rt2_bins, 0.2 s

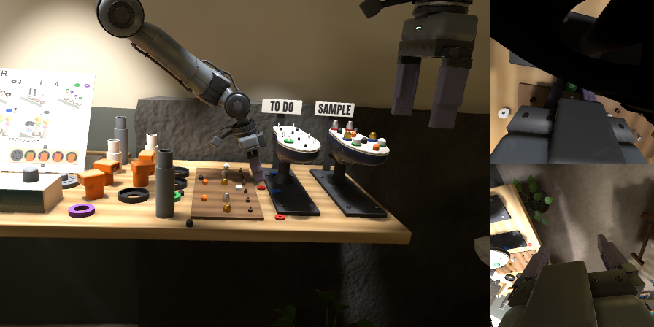R 525 -101 285, 0 0 -100, 0 -100 0, 94. L 379 416 22, 34 -1 -94, 0 -100 1, 32. Base. Camera 239 -600 345, 10 96 -27, 99 -8 6

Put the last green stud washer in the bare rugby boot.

0 128 128 128 128 128 128 0 128 128 128 128 128 128 206 128 128 128
